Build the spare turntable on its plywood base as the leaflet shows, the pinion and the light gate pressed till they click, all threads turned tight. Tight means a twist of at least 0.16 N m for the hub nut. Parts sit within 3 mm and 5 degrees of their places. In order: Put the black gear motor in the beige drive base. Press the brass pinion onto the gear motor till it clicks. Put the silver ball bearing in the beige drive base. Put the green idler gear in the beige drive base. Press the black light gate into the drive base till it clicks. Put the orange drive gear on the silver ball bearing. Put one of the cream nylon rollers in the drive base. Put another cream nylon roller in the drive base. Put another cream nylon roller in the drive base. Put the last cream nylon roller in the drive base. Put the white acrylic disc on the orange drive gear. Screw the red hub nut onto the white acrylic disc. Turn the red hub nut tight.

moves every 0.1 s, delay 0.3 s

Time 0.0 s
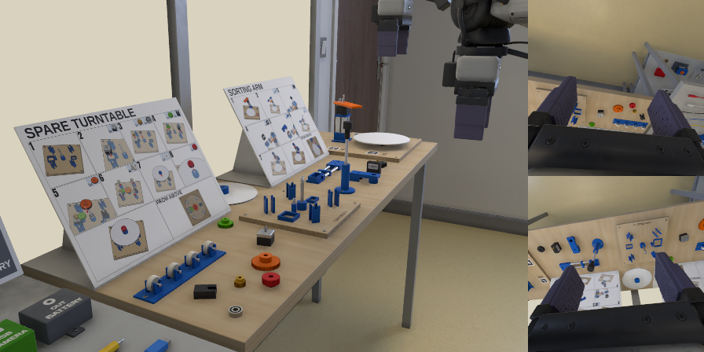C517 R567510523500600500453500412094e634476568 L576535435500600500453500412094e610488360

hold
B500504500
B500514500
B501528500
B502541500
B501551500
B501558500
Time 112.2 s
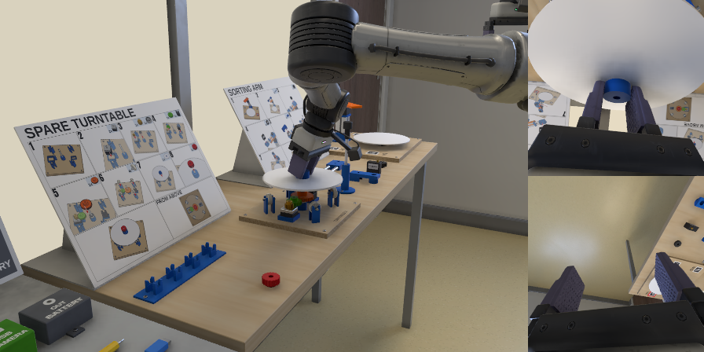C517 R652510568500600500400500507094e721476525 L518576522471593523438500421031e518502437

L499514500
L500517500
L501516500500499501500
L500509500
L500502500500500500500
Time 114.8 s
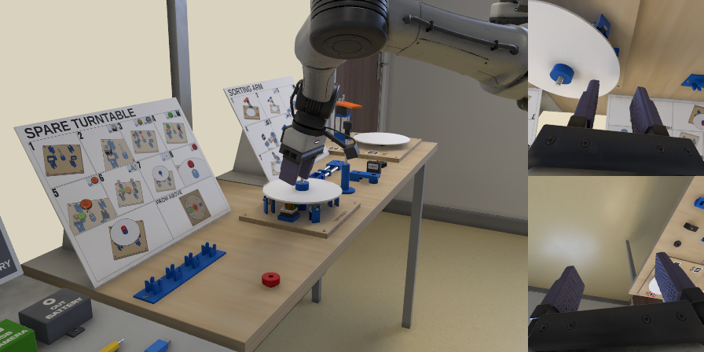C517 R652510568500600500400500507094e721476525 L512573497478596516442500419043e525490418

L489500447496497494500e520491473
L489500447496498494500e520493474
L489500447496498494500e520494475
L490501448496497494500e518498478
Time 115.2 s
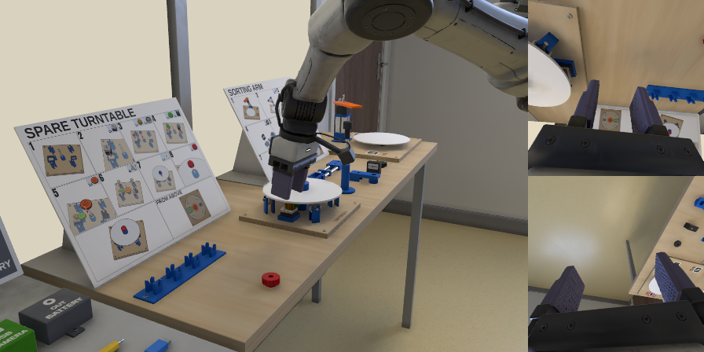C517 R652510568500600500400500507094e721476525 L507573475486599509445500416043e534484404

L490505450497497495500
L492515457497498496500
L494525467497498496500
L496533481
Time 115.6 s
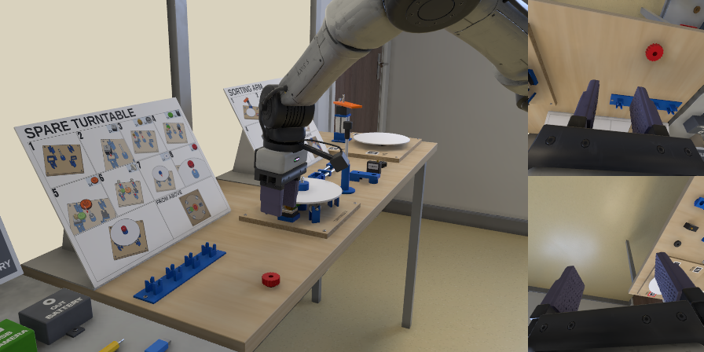C517 R652510568500600500400500507094e721476525 L502573452494600503448500414043e542482393

L498536492
L500533498
L500527500
L500515500
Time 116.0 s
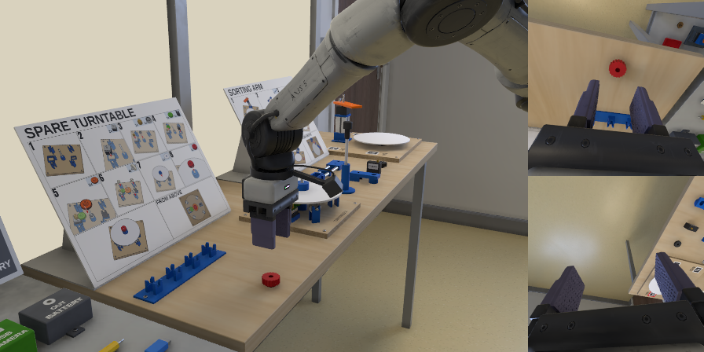C517 R652510568500600500400500507094e721476525 L499583438500600500451500413043e543486390

L500505500500500500500
L500500500
hold
L500501500
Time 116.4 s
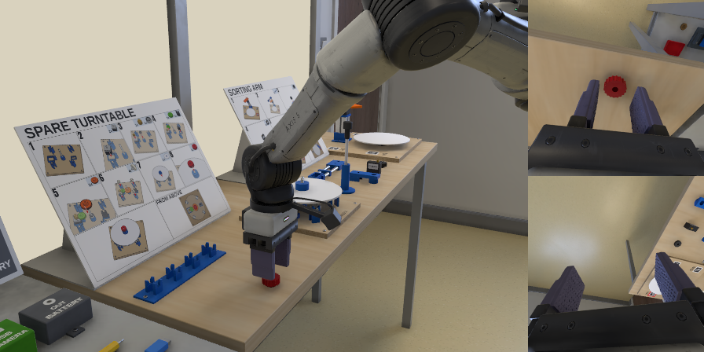C517 R652510568500600500400500507094e721476525 L499594437500600500451500413043e539492392

L500506501e499506499
L499511501
L500513501
L500512501
hold
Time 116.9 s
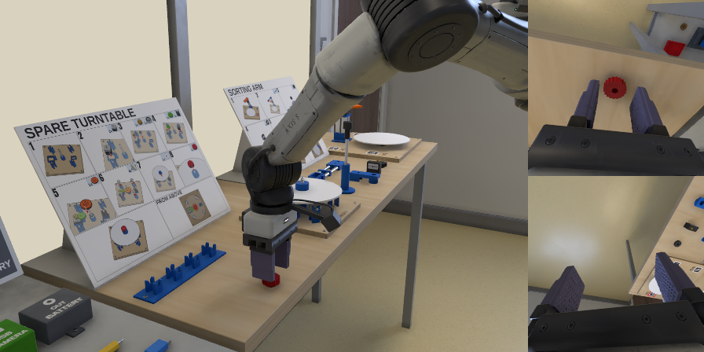C517 R652510568500600500400500507094e721476525 L499595437500600500451500413043e538493392

L500502500
L500500499
hold
L500500500500500500472
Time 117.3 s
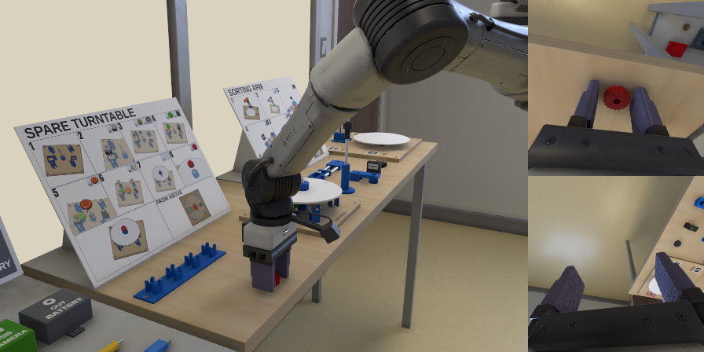C517 R652510568500600500400500507094e721476525 L499600438500600500451500413043e537496394

hold
hold
hold
hold
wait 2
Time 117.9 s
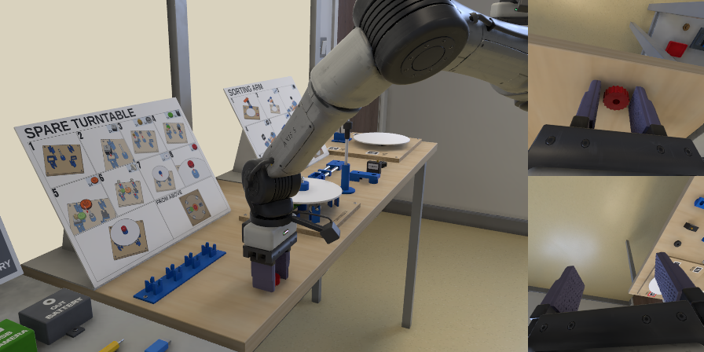C517 R652510568500600500400500507094e721476525 L499600438500600500451500413035e537496394

hold
L500497500
L500484500
L500469500
L500456503500499500500
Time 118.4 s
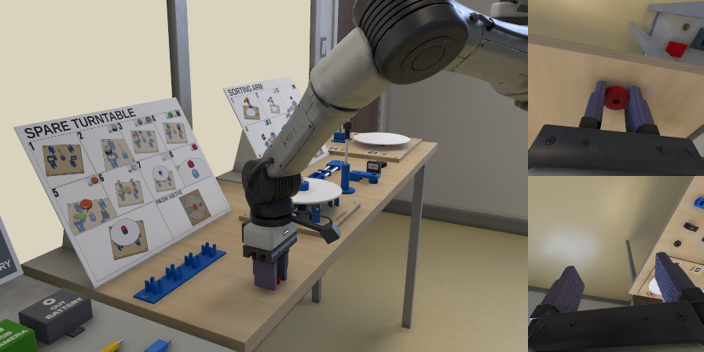C517 R652510568500600500400500507094e721476525 L499600438500600500451500413028e537496394

L501451508500498500500
L505455521500495500500e508478501
L508464535500491499500e499484509
L510478546500488499500
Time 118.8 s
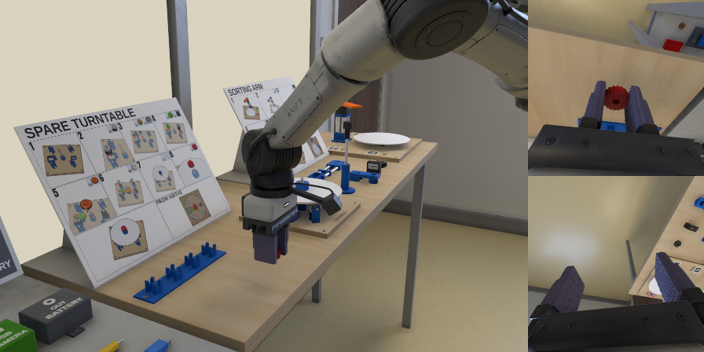C517 R652510568500600500400500507094e721476525 L499585438499600500452499413028e540489391

L511490553500486500500
L512497555501485500500
L512500555501485500500
L512500554500486500500e478507534
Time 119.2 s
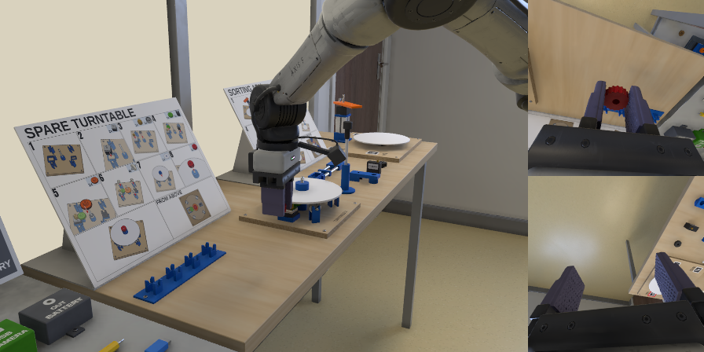C517 R652510568500600500400500507094e721476525 L503572454500600499464499407028e541481395

L512500555500486500500e479510533
L512500555501485500500e480513535
L512500554501485500500e481515536
L512500554500486500500
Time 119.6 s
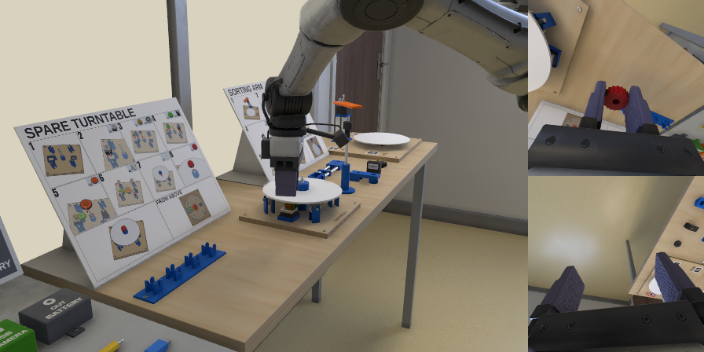C517 R652510568500600500400500507094e721476525 L508572477500600499485499401028e532481410

L512500554500486500500
L512501554500485500500
L512501552501486500500
L509507540501489500500
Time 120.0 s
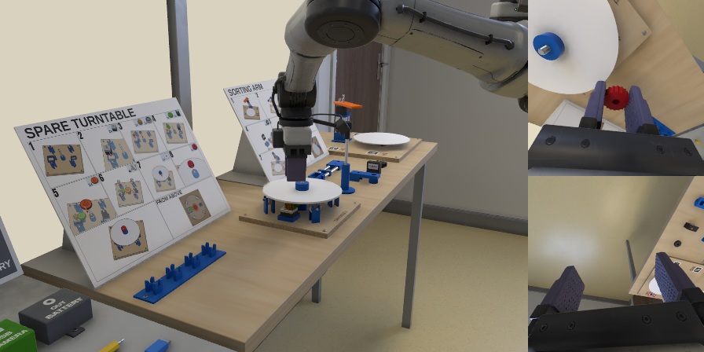C517 R652510568500600500400500507094e721476525 L514572500500600499507499400028e524487426

L506512526500493500500
L503510512
hold
hold
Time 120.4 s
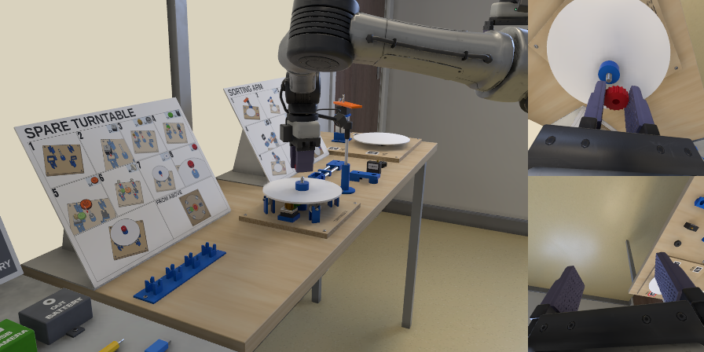C517 R652510568500600500400500507094e721476525 L519574519500600500525500403028e519498442

hold
hold
L500502500
L499505500
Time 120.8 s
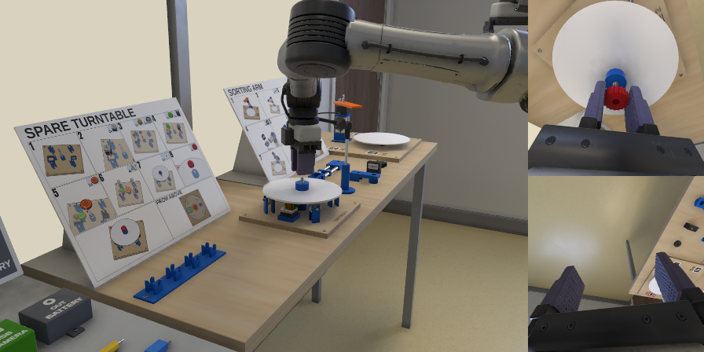C517 R652510568500600500400500507094e721476525 L519575521500600500526500403028e518500445

L499506500
L500506500
L500506500
L500506500
L500505500
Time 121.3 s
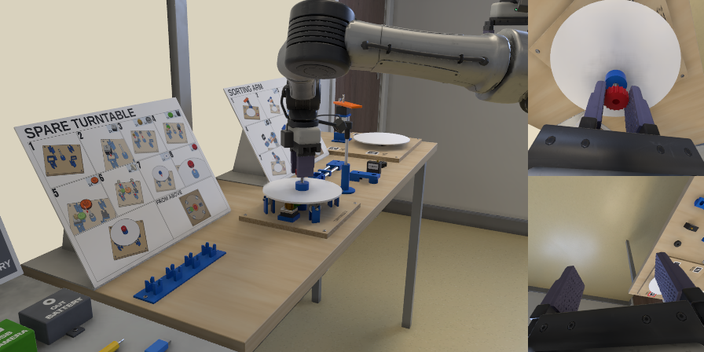C517 R652510568500600500400500507094e721476525 L519577521500600500526500403028e518501445

L500500500
hold
hold
hold
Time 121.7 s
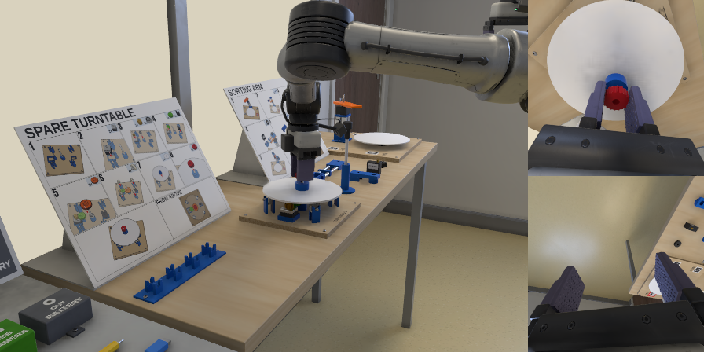C517 R652510568500600500400500507094e721476525 L519579521500600500526500403028e518501446

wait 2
L500500500500512500500
L500500500500527500500
L500500500500540500500
L500500500500547500500
L500500500500551500500
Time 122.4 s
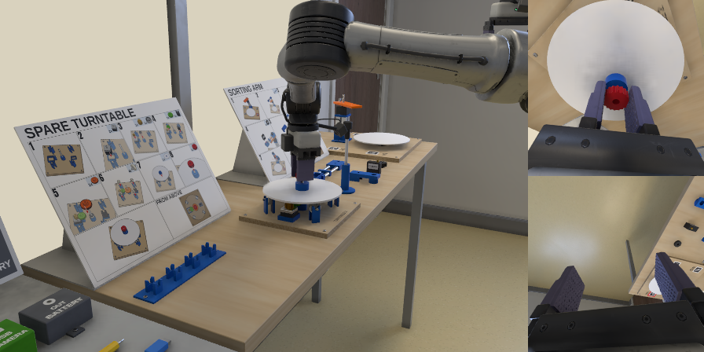C517 R652510568500600500400500507094e721476525 L519579521500600500520500402028e518501446

L500500500500552500500
L500500500500553500500
L500500500500553500500
L499500500500552500500
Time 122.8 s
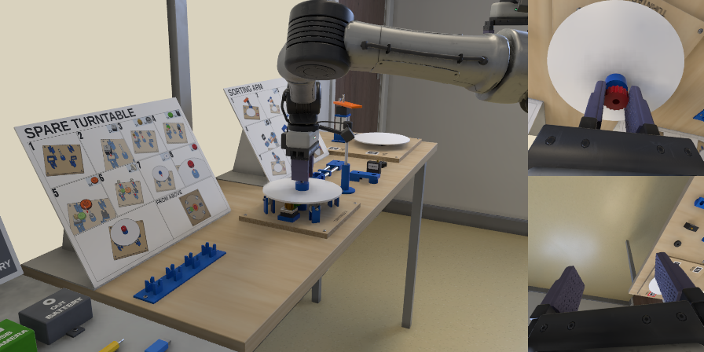C517 R652510568500600500400500507094e721476525 L519579521500600500456500410028e518501446

L499500500500552500500
L499501500500553500500e499505498
L499501500500553500500
L499501500500552500500
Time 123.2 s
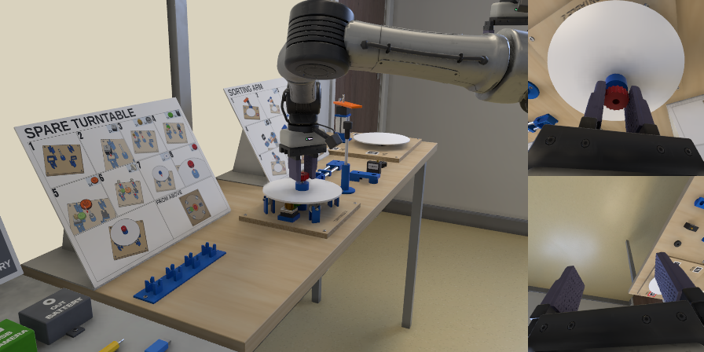C517 R652510568500600500400500507094e721476525 L519579521500600500406500466028e518501446

L499501500500552500500
L499501500500552500500
L499501500500553500500
L499501500500553500500
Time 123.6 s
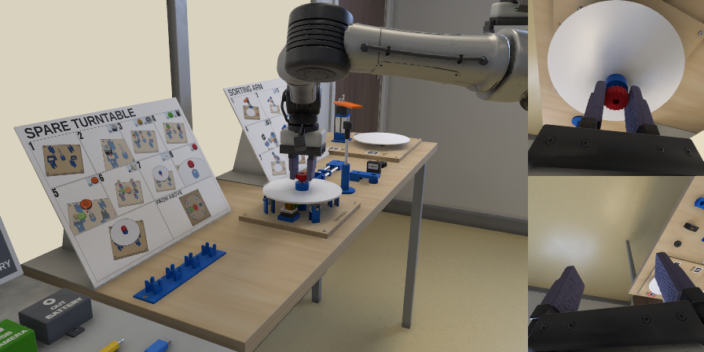C517 R652510568500600500400500507094e721476526 L519579521500600500409500542028e518502445

L499501500500553500500
L499501500500553500500
L499501500500553500500
L499501500500552500500
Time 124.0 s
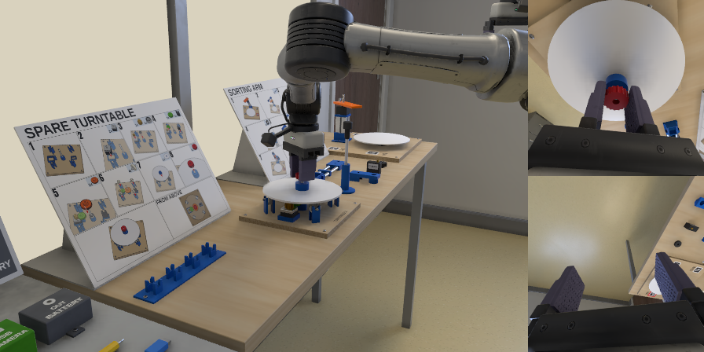C517 R652510568500600500400500507094e721476526 L519579521500600500464500593028e518502446

L499501500500552500500e500503499
L499501500500552500500
L499501500500551500500
L499501500500544500500
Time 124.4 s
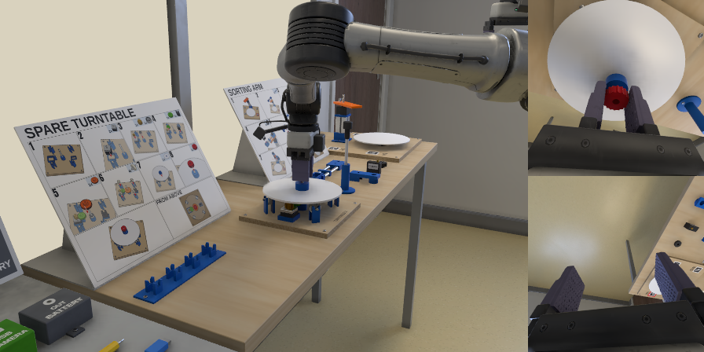C517 R652510568500600500400500507094e721476526 L519579521500600500540500592028e518501446

L499501500500535500500
L499501500500520500500
hold
hold
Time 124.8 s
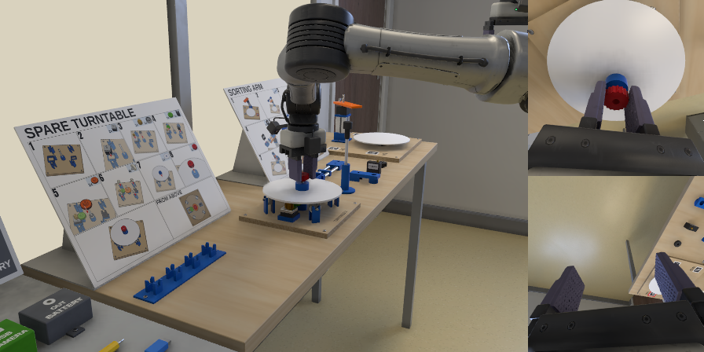C517 R652510568500600500400500507094e721476525 L519579521500600500590500543028e518502445

hold
L500500500
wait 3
L500500500500500500510
hold
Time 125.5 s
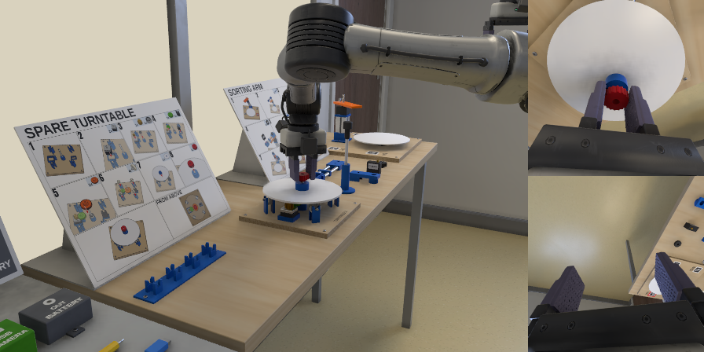C517 R652510568500600500400500507094e721476525 L519579521500600500597500526028e518502445

hold
hold
L500500500500495500500
L499501500500483500500
L499501500500470500500
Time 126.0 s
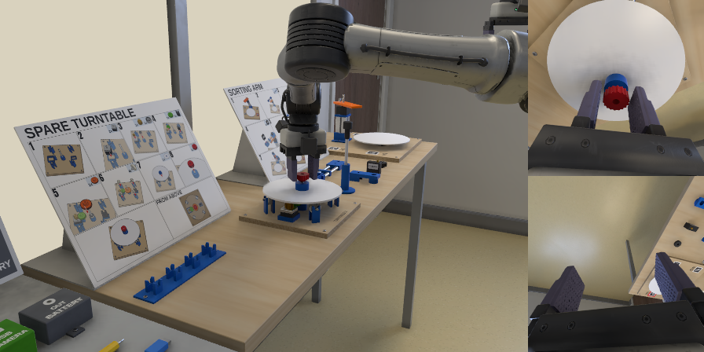C517 R652510568500600500400500507094e721476525 L519579521500600500597500526038e518502445

L500501500500458500500
L500500500500451500500
L500500500500448500500
L500500500500448500500
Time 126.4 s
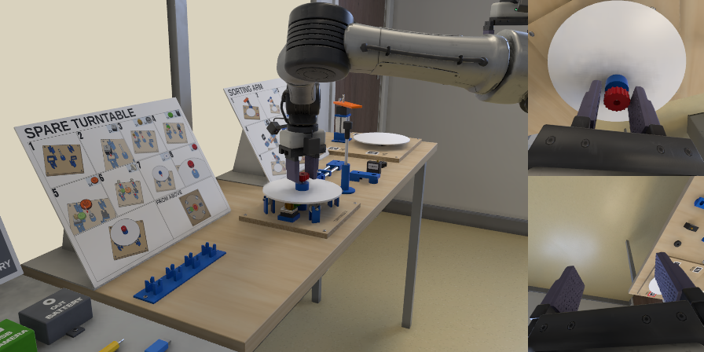C517 R652510568500600500400500507094e721476525 L519579521500600500584500554038e518502446

L500500500500448500500
L500500500500448500500
L500500500500448500500
L500500500500447500500e500501499
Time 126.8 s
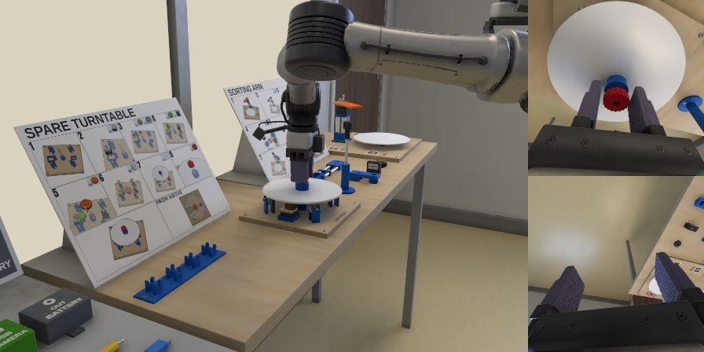C517 R652510568500600500400500507094e721476525 L519579521500600500523500597038e518501446

L500500500500447500500
L500500500500448500500
L500499500500448500500
L500499501500448500500
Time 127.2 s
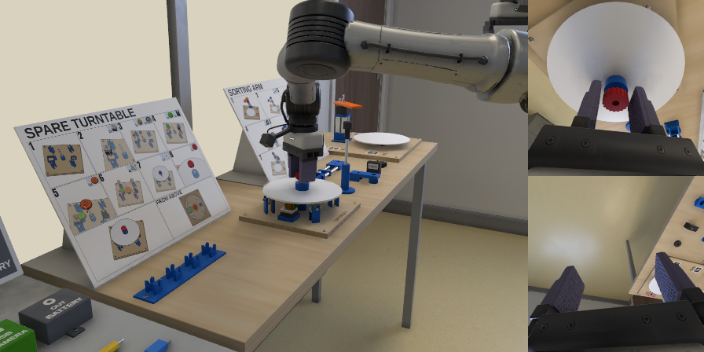C517 R652510568500600500400500507094e721476525 L519579521500600500449500586038e518501446

L500500500500447500500
L500501500500447500500e499504499
L500500500500447500500
L501500500500448500500
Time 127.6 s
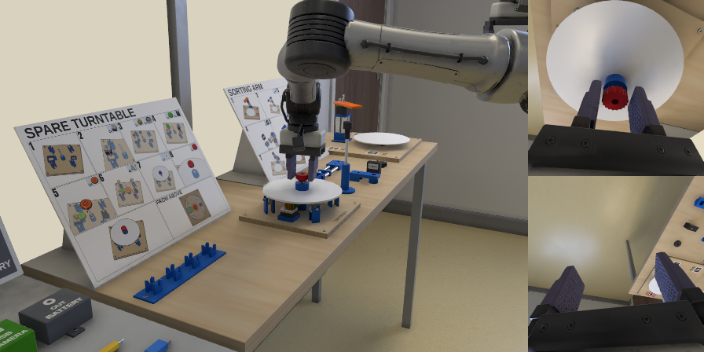C517 R652510568500600500400500507094e721476525 L519579521500600500403500526038e518500446

L500500500500448500500
L500499500500447500500
L500500500500447500500
L500500500500451500500
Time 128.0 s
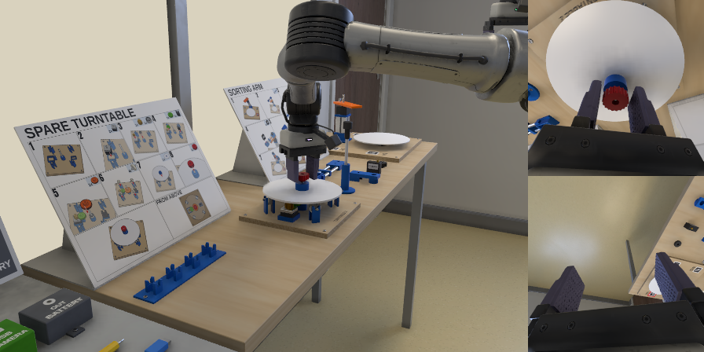C517 R652510568500600500400500507094e721476525 L519579521499600500413499451038e518501446

L500500500501459500500
L500500500501470500500
L500500500500485500500
hold
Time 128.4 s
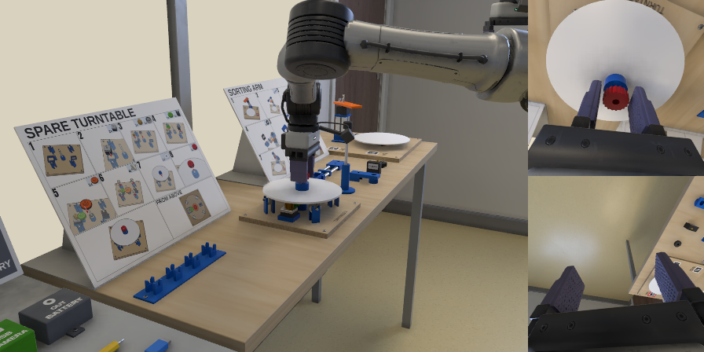C517 R652510568500600500400500507094e721476525 L519579521500600500468499405038e518501446

L500500500
hold
L500500500500500500462
L500500500
hold
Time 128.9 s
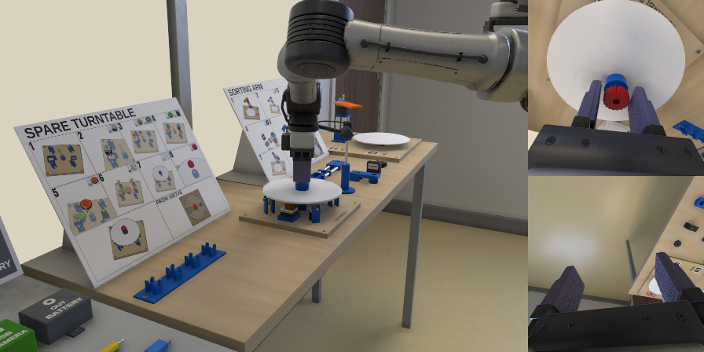C517 R652510568500600500400500507094e721476525 L519579521500600500487500401038e518500446

hold
hold
hold
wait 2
L500500500500505500500
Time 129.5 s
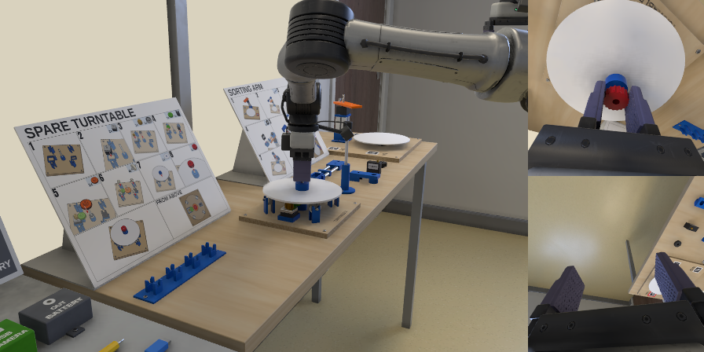C517 R652510568500600500400500507094e721476525 L519579521500600500487500401029e518500446

L500500500500517500500
L500500500500530500500
L500500500500542500500
L500500500500550500500
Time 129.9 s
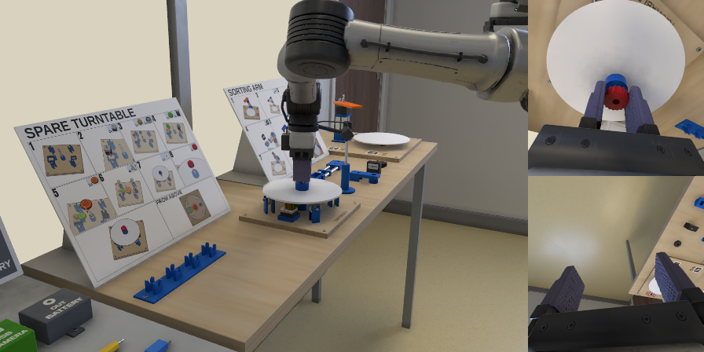C517 R652510568500600500400500507094e721476525 L519579521500600500482500402028e518500446

L500500500500553500500
L500500500500553500500
L500500500500553500500e500503498
L500500500500553500500
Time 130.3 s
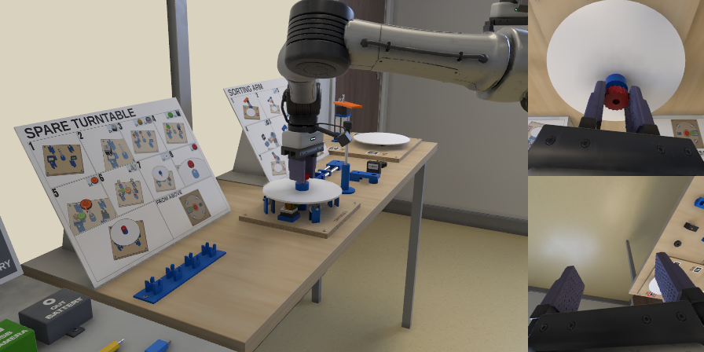C517 R652510568500600500400500507094e721476525 L519579521500600500427500432028e518500446

L500500499500553500500
L499500499500553500500
L499500500500553500500
L499500500500553500500
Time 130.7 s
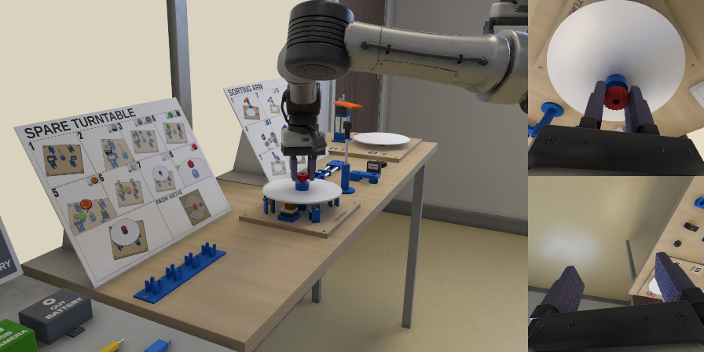C517 R652510568500600500400500507094e721477525 L519579521500600500400500503028e518501446

L499500500500553500500
L499500500500553500500
L499500500500553501500
L499500500500553501500
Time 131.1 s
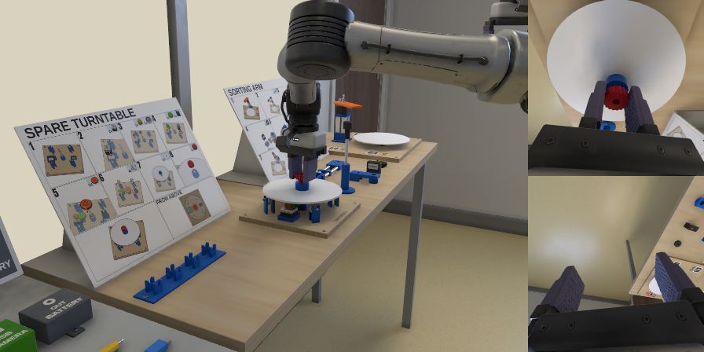C517 R652510568500600500400500507094e721476525 L519579521500600500431500573028e518501446

L499500500500553500500e499503499
L499500500500553500500
L499500500500553500500
L499500500500553500500
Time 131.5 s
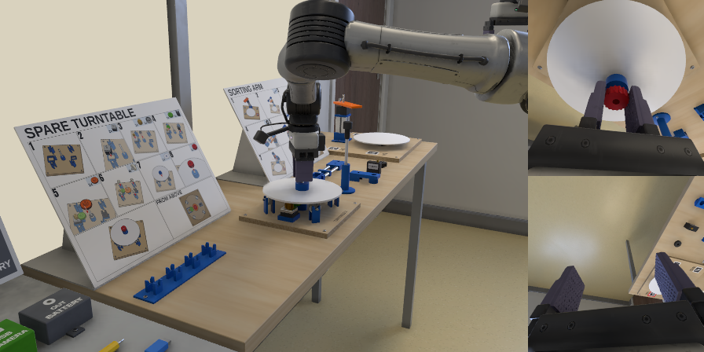C517 R652510568500600500400500507094e721476525 L519579521500600500502500600028e518501446

L499500500500554500500
L499500500500550500500
L499500500500542500500
L499500500500530500500
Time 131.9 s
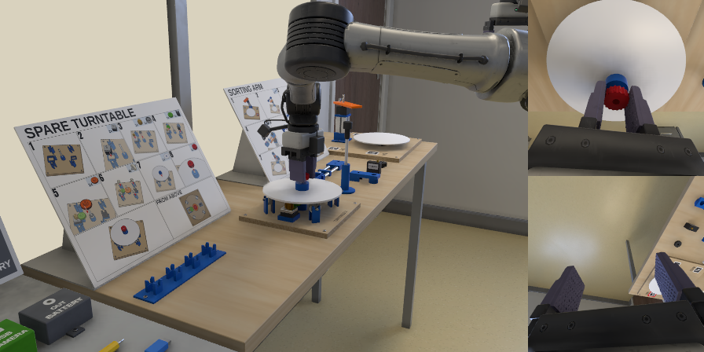C517 R652510568500600500400500507094e721476526 L519579521500600500571500570028e518501446

L499500500500516500500
hold
hold
L499500501500499500510
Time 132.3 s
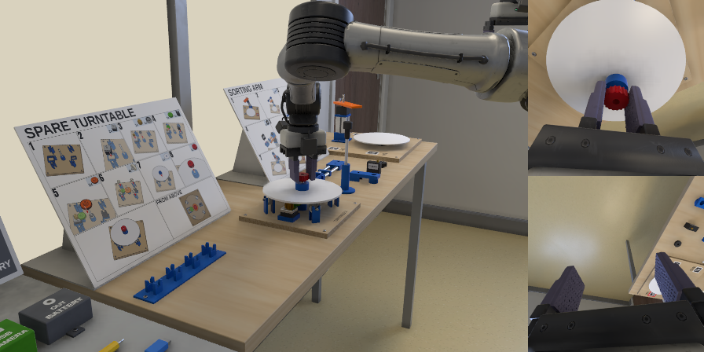C517 R652510568500600500400500507094e721476526 L519579521500600500597500523028e518501446

hold
hold
hold
L500500500500499500500
L501500499500490500500
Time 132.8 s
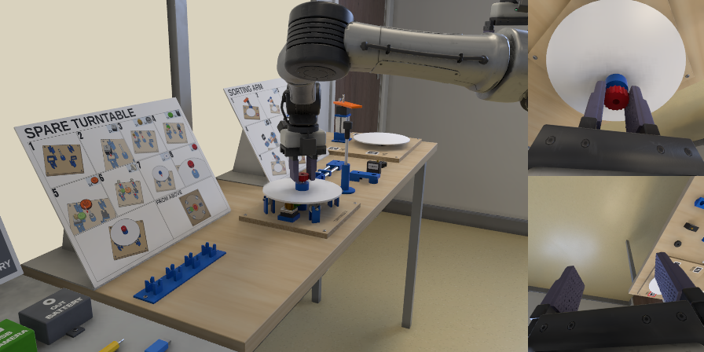C517 R652510568500600500400500507094e721476526 L519579521500600500598500521028e518501446

L501500499500477500500
L500500500500464500500e500503498
L500500501500454500500
L500500500500449500500
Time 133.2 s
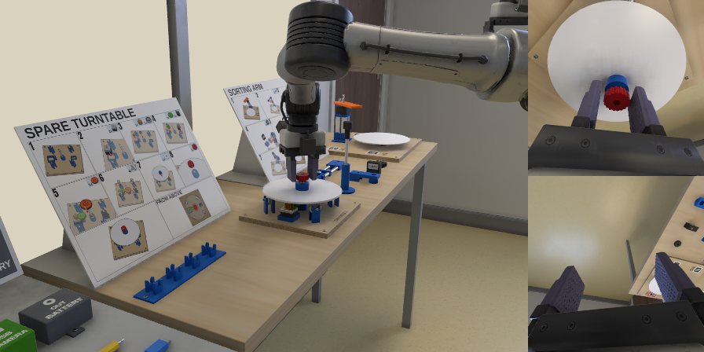C517 R652510568500600500400500507094e721476526 L519579521500600500596500527038e518501446

L500500500500448500500
L500500500500448500500
L500500500500448500500
L500500500500448500500
